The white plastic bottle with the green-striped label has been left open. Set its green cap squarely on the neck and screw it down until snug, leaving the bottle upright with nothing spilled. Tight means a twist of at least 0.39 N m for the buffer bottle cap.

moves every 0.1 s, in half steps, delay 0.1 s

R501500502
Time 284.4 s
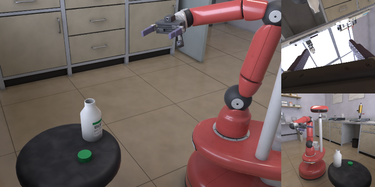C529 R515583503443507418581488442110e626564514

R493502494511502504500
R480506480531506511500
R464510463553508521500
R452516449571508528500
R442524438583504531500
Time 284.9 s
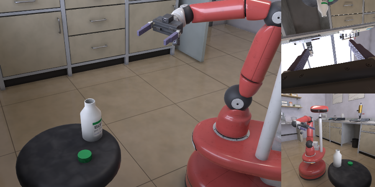C529 R508585495437527428577520440110e628564512

R441526430589500533500
R440528422591492534500
R438532413591484533500
R443536414583480530500
R451534417571478524500
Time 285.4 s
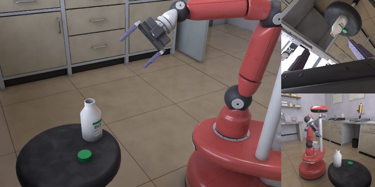C529 R491594473429555456565575490110e619563511

R459532422563478520493
R467530429553478516500
R475528437547480512500
R477526442543480509500
R476526439543478509492
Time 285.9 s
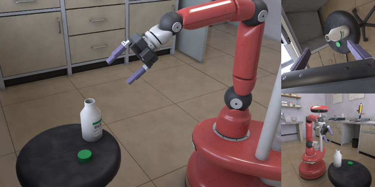C529 R482602454429564472551575541103e600562514

R474532431549476512500
R475540422555474511493
R474546411563472510500
R474552405569468507493
R477554403570468505500
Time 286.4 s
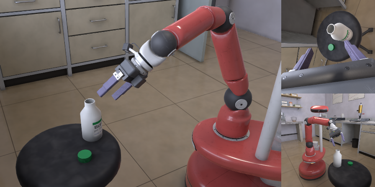C529 R475614431429570489530543585081e568572507

R484550409567472504500
R491540425555478502500e440570402
R496530445542484501500e461558421
R498514475524492500500
hold
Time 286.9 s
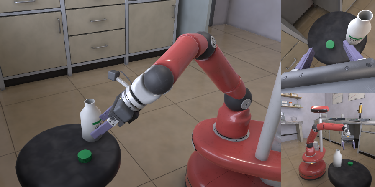C529 R472625413429570509512500599081e554587486

R501498502
R503498501
hold
hold
R503496501
R503494503
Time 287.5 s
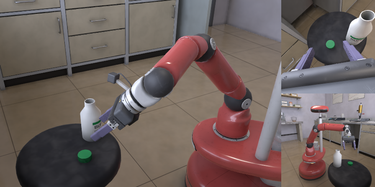C529 R472625413429570509512500599081e554587486

hold
hold
hold
R492510501498500490494
R482524504497500477487
R470542506496500465500
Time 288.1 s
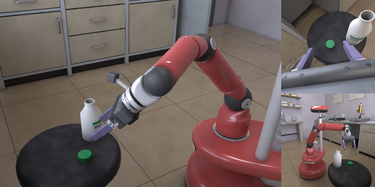C529 R470627413435575508512500599068e552590485

R467552505496500460494
R467560505495500463500
R474562505496500471500
R478558505498500481500
R484550503499500487500
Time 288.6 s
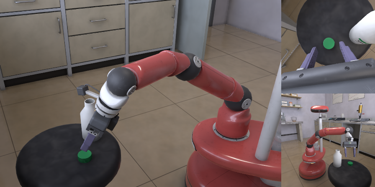C529 R462641414459591505512500599062e541607477

R488540503
R493534503499500498500
R497526503
R499520503500500500460
R500508500500500500460
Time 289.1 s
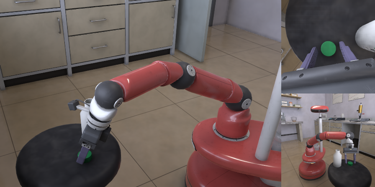C529 R459652415463593505512500599061e538610478

R501500502498500501460
R503498501498500501460
R503498501500500500490
R503498501500500500490
R503498501500500500490
